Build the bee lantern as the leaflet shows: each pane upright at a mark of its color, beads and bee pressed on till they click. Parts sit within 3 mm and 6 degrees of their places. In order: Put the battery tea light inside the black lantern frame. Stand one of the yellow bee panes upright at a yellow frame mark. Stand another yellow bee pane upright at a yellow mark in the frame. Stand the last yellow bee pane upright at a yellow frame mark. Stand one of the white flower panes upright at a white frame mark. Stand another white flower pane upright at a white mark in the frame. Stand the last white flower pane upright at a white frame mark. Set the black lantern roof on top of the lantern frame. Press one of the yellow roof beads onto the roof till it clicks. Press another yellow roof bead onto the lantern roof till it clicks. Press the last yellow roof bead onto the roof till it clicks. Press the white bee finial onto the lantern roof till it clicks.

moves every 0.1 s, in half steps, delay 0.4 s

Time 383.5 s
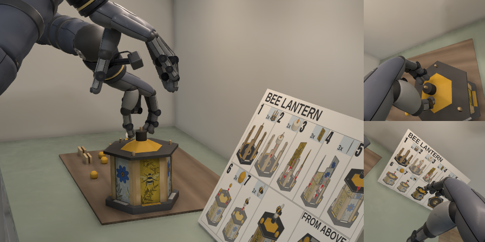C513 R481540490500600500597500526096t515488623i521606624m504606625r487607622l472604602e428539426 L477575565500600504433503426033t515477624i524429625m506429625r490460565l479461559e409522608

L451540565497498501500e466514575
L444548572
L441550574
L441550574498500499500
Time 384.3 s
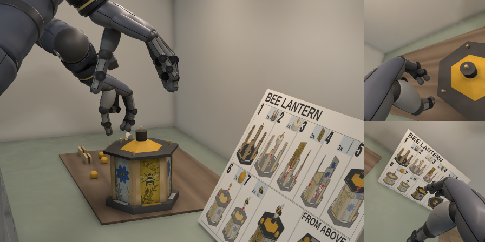C513 R481540490500600500597500526096t515488623i521606624m504606625r487607622l472604602e428540426 L460583587500600503433502426033t515477624i524430625m506429625r490460566l479461560e396525632

L460562549497500501500e453528538
L476560529e472526521
L491544512e491516507
L499524502
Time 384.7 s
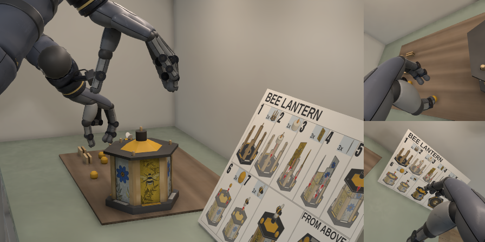C513 R481540490500600500597500526096t515488623i521606624m504606625r487607622l472604602e428539425 L448594602500600501434501425033t515477624i524430625m506429625r490460566l479461560e382529646

L501510498
hold
hold
L499508502
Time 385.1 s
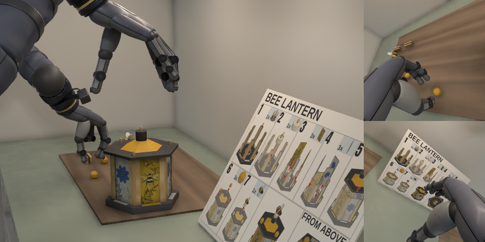C513 R481540490500600500597500526096t515488623i521606624m504606625r487607622l472604602e428539426 L445604606500600500434500425033t515477624i524430625m506429625r490460566l479461560e379533648

L499518502
L500534500
L500544500t500495500i500504500m500504500
L500538500t500494500i500510500m500510500
L500524500t500494500i500505500
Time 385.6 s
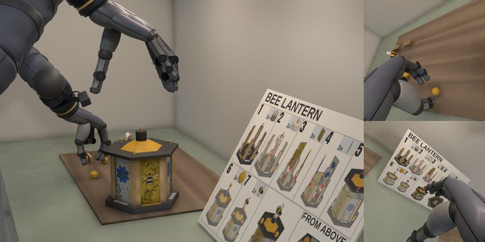C513 R481540490500600500597500526096t515488623i521606624m504606625r487607622l472604602e428539426 L445606606500600500434500425033t515477624i524430625m506429625r490460566l479461560e379535648

L500512500t500495500i500505500m500505500
L500504500t500496500i500503500m500502500
Lt500498500i500501500m501500500
Lt501489497i499505498m500506498r500500499l500500499
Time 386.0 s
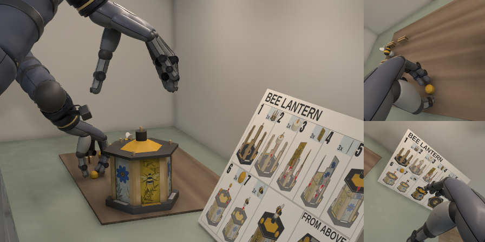C513 R481540490500600500597500526096t515488623i521606624m504606625r487607622l472604602e428539426 L445613606500600500434500425022t515473624i524436626m506436625r490460566l479461560e380539647

L500500500t502478492i498511496m500511495r500500497l500500497
L500488500t503474490i498513496m499513495l501500497
L501470498t503477491r500500497
L506440496t502479492i498512496r500500497l501499498e501466503
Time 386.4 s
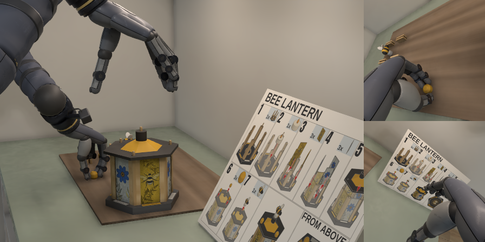C513 R481540490500600500597500526096t515488623i521606624m504606625r487607622l472604602e428539426 L445614606500600500434500425016t515470625i524438625m506439625r490460566l479461560e380539647

L515418489t502481493i498511496m500509496l501500498e507458498
L533410476t501486495i498507497m500507497r500500497l500500498e522456487
L549414461500502500500t501491497i499505498m500504498l500500498e538460470
L566428451t500494498i499503499m500503499r500499497l500500498e552468454
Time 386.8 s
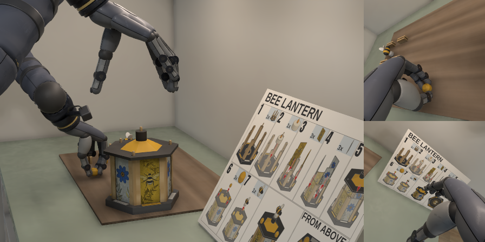C513 R481540490500600500597500526096t515488623i521606624m504606625r487607622l472604602e428539426 L445610606500600500434500425009t515465623i524440625m506442624r490460562l479461557e380536647

L576442442t500496499i500503499m500502499l500499498e559474442
L582450438500502500500
L582454438t500493498i499504499m500503499r499499498l500499499
L584454438t500491498l500499499
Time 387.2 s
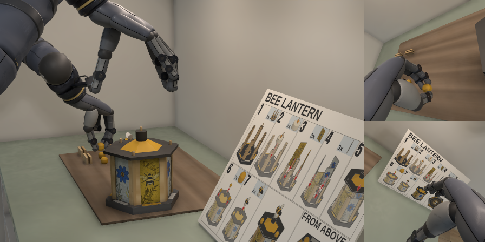C513 R481540490500600500597500526096t515488623i521606624m504606625r487607622l472604602e428540426 L453591600500600500433500426010t515466624i524440625m506442625r490460559l479460554e387528641

L582456440t500491497m500504498r500499499l500499499
L580456439501502498500i499505498r500498499l500499499e546480411
L576460442t501493498
L564480452
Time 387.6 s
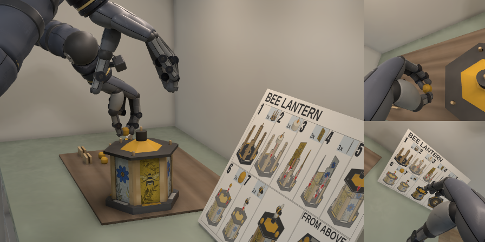C513 R481540490500600500597500526096t515488623i521606624m504606625r487607622l472604602e428540426 L471581587499600500433500426011t515467624i524440625m506442625r490458557l479459552e400524625

L545504466t501488496i499506498m500505498
L526522484t501485495i499507498m499506497
L510528497499502497500t501484495
L501520503i499508497m499507497
